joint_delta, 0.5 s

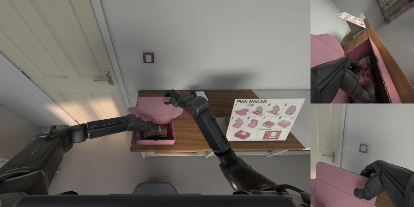R joints 19 22 -23 119 26 -60 43, 537 -60 1139, 25 57 -78, 95 1 31, 28, tips 13 19 104, 18 59 105, 4 60 106, -10 60 102, -23 62 92. L joints 51 36 -89 97 58 -36 -6, 436 27 922, 1 -1 -100, -35 94 -1, 70, tips 13 2 104, 18 -80 105, 3 -80 105, -10 -81 102, -23 -79 90. Torso joints 902. Base. Head 0 49. Camera 131 0 1570, 66 0 -75, 0 -100 0

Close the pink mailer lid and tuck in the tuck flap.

R501500500499501500500483t500507500i500490500m500489500r500489500l500491500 L501496497494503495499501t500500500i500501500m501499502r499500500l499497499 B500500500
